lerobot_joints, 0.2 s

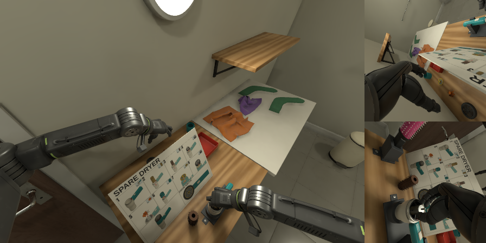R joints 20 61 -66 126 40 -37 -21, 334 -135 126, 26 -4 -97, 16 99 1, 19, tips 13 22 104, 21 53 106, 5 55 105, -9 36 47, -18 35 42. L joints 68 45 -78 111 54 -55 3, 533 98 284, 27 16 -95, -49 87 0, 75, tips 13 4 105, 20 -84 106, 5 -83 106, -8 -33 55, -18 -33 50. Torso joints 885. Base. Camera 136 0 759, 72 1 -69, 1 -100 0
{"right_j1.pos": 20.1, "right_j2.pos": 61.2, "right_j3.pos": -66.0, "right_j4.pos": 125.9, "right_j5.pos": 39.6, "right_j6.pos": -36.6, "right_j7.pos": -20.8, "right_grip.pos": 24, "right_thumb_x.pos": 12.6, "right_thumb_y.pos": 22.1, "right_thumb_z.pos": 104.4, "right_index_x.pos": 20.5, "right_index_y.pos": 53.0, "right_index_z.pos": 105.7, "right_middle_x.pos": 5.5, "right_middle_y.pos": 54.8, "right_middle_z.pos": 105.3, "right_ring_x.pos": -8.9, "right_ring_y.pos": 36.1, "right_ring_z.pos": 47.0, "right_little_x.pos": -18.4, "right_little_y.pos": 34.8, "right_little_z.pos": 42.3, "left_j1.pos": 67.6, "left_j2.pos": 45.4, "left_j3.pos": -78.5, "left_j4.pos": 110.5, "left_j5.pos": 53.7, "left_j6.pos": -55.0, "left_j7.pos": 3.0, "left_grip.pos": 93, "left_thumb_x.pos": 12.5, "left_thumb_y.pos": 4.5, "left_thumb_z.pos": 104.6, "left_index_x.pos": 20.0, "left_index_y.pos": -83.6, "left_index_z.pos": 105.5, "left_middle_x.pos": 5.1, "left_middle_y.pos": -82.9, "left_middle_z.pos": 105.7, "left_ring_x.pos": -8.1, "left_ring_y.pos": -33.5, "left_ring_z.pos": 55.4, "left_little_x.pos": -18.2, "left_little_y.pos": -33.1, "left_little_z.pos": 49.8, "t1.pos": 885.0, "forward.pos": 0.0, "left.pos": 0.0, "turn_left.pos": 0.0}

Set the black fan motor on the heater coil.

{"right_j1.pos": 20.6, "right_j2.pos": 62.6, "right_j3.pos": -63.0, "right_j4.pos": 130.2, "right_j5.pos": 38.1, "right_j6.pos": -40.7, "right_j7.pos": -15.3, "right_grip.pos": 36, "right_thumb_x.pos": 12.6, "right_thumb_y.pos": 16.5, "right_thumb_z.pos": 104.4, "right_index_x.pos": 20.5, "right_index_y.pos": 60.6, "right_index_z.pos": 105.7, "right_middle_x.pos": 5.5, "right_middle_y.pos": 60.8, "right_middle_z.pos": 105.3, "right_ring_x.pos": -8.9, "right_ring_y.pos": 35.1, "right_ring_z.pos": 49.0, "right_little_x.pos": -17.8, "right_little_y.pos": 34.1, "right_little_z.pos": 43.1, "left_j1.pos": 63.5, "left_j2.pos": 46.3, "left_j3.pos": -80.1, "left_j4.pos": 101.4, "left_j5.pos": 56.2, "left_j6.pos": -45.5, "left_j7.pos": -6.7, "left_grip.pos": 94, "left_thumb_x.pos": 12.6, "left_thumb_y.pos": 4.7, "left_thumb_z.pos": 104.6, "left_index_x.pos": 20.0, "left_index_y.pos": -83.3, "left_index_z.pos": 105.5, "left_middle_x.pos": 5.0, "left_middle_y.pos": -83.2, "left_middle_z.pos": 105.6, "left_ring_x.pos": -8.8, "left_ring_y.pos": -33.4, "left_ring_z.pos": 55.7, "left_little_x.pos": -18.1, "left_little_y.pos": -33.1, "left_little_z.pos": 49.8, "t1.pos": 885.0, "forward.pos": 0.1, "left.pos": 0.0, "turn_left.pos": 0.0}
